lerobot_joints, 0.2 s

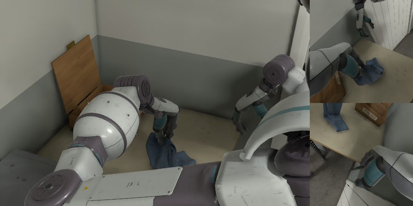R joints -13 28 35 127 44 -92 -10, 326 -508 862, -30 -2 -95, 95 5 -30, 59, tips 21 18 153, 30 98 154, 6 98 155. L joints 77 15 -82 95 81 -59 -28, 533 -234 929, 0 -1 -100, 20 98 -1, 0, tips 21 -44 154, 30 -64 155, 4 -64 155. Torso joints 539. Base. Camera 8 703 1772, 43 -71 -55, -85 -52 1
{"right_j1.pos": -13.3, "right_j2.pos": 28.2, "right_j3.pos": 34.8, "right_j4.pos": 127.1, "right_j5.pos": 43.8, "right_j6.pos": -92.5, "right_j7.pos": -9.7, "right_grip.pos": 50, "right_thumb_x.pos": 21.4, "right_thumb_y.pos": 18.1, "right_thumb_z.pos": 153.3, "right_index_x.pos": 29.6, "right_index_y.pos": 97.9, "right_index_z.pos": 154.3, "right_middle_x.pos": 5.9, "right_middle_y.pos": 97.9, "right_middle_z.pos": 154.9, "left_j1.pos": 77.0, "left_j2.pos": 15.0, "left_j3.pos": -82.1, "left_j4.pos": 95.3, "left_j5.pos": 81.0, "left_j6.pos": -58.9, "left_j7.pos": -28.2, "left_grip.pos": 0, "left_thumb_x.pos": 21.5, "left_thumb_y.pos": -43.8, "left_thumb_z.pos": 154.0, "left_index_x.pos": 30.4, "left_index_y.pos": -64.5, "left_index_z.pos": 155.2, "left_middle_x.pos": 4.1, "left_middle_y.pos": -63.6, "left_middle_z.pos": 155.0, "t1.pos": 538.6, "forward.pos": 0.0, "left.pos": 0.0, "turn_left.pos": 0.0}

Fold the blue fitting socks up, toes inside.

{"right_j1.pos": -13.2, "right_j2.pos": 28.2, "right_j3.pos": 34.8, "right_j4.pos": 127.1, "right_j5.pos": 43.8, "right_j6.pos": -92.5, "right_j7.pos": -9.7, "right_grip.pos": 50, "right_thumb_x.pos": 21.5, "right_thumb_y.pos": 17.9, "right_thumb_z.pos": 153.6, "right_index_x.pos": 29.7, "right_index_y.pos": 98.0, "right_index_z.pos": 154.3, "right_middle_x.pos": 5.9, "right_middle_y.pos": 97.5, "right_middle_z.pos": 154.9, "left_j1.pos": 76.7, "left_j2.pos": 13.0, "left_j3.pos": -83.5, "left_j4.pos": 94.6, "left_j5.pos": 83.2, "left_j6.pos": -59.5, "left_j7.pos": -33.2, "left_grip.pos": 0, "left_thumb_x.pos": 25.2, "left_thumb_y.pos": -79.6, "left_thumb_z.pos": 138.2, "left_index_x.pos": 28.4, "left_index_y.pos": -41.5, "left_index_z.pos": 144.3, "left_middle_x.pos": 6.6, "left_middle_y.pos": -50.7, "left_middle_z.pos": 148.0, "t1.pos": 538.7, "forward.pos": 0.0, "left.pos": 0.0, "turn_left.pos": 0.0}
